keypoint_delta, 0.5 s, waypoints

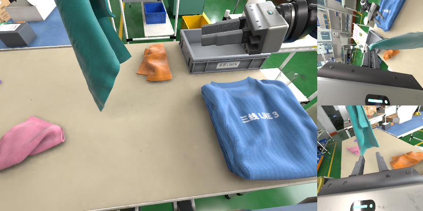R 104 156 309, -95 26 20, 20 0 98, 34. L -164 -98 338, 79 57 20, -56 82 -13, 2. Base. Head -6 53. Camera 438, 0 79 61, 100 0 0

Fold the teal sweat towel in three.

R499495501498491493495491494 L507502520506500471502507467 B500500500 E499500
